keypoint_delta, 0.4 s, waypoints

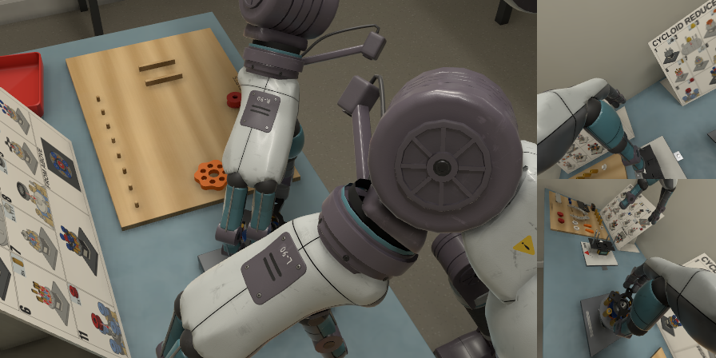R 0 607 532, 0 100 -1, -37 -1 -93, 77, tips 22 9 153, 34 107 155, 8 107 154. L -11 492 268, 0 100 0, 93 0 37, 119, tips 22 14 152, 30 -130 154, 6 -130 154. Camera 1538, 1 72 70, 100 -1 0

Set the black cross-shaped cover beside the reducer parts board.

R500481500494499486505500513t501516500i499493500m500493500 L500500500
